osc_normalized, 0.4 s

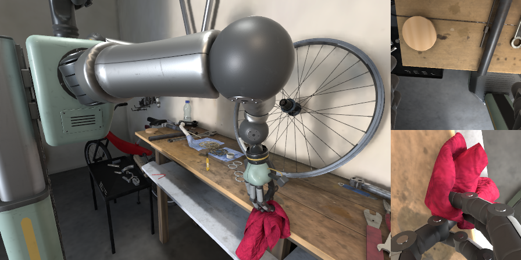R 453 -445 30, 18 -14 -97, -97 13 -20, 0, tips 0 -6 143, 23 -3 143, 0 12 149, -23 -16 138. L 521 449 214, 0 0 -100, 0 -100 0, 126, tips 0 76 145, 23 -74 147, 0 -74 147, -23 -74 147. Camera -23 -734 404, 57 77 -27, 80 -59 1

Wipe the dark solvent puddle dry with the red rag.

[0.144, 0.009, -0.046, 0.002, -0.018, -0.003, 1.00, 0.000, 0.000, 0.000, 0.000, 0.000, 0.000, 0.000, 0.000, 0.000, 0.000, 0.000, 0.000, -0.004, 0.005, -0.001, 0.000, 0.000, 0.000, -1.00, 0.000, 0.000, 0.000, 0.000, 0.000, 0.000, 0.000, 0.000, 0.000, 0.000, 0.000, 0.000]
